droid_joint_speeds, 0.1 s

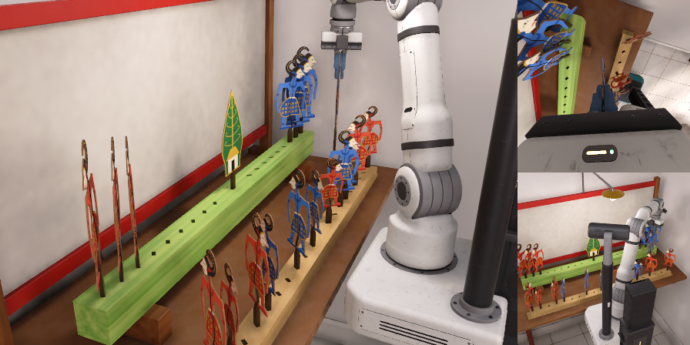R joints 49 15 84 0 82 19, 397 -381 1155, 0 0 -100, -92 -38 0, 2. Torso joints 447. Base. Camera -90 1073 1468, 42 -82 -38, -89 -46 0

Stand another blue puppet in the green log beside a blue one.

[-0.14, 0.06, -0.15, 0.00, 0.06, -1.18, 1.00, 0.000, 0.000, 0.000, 0.00]
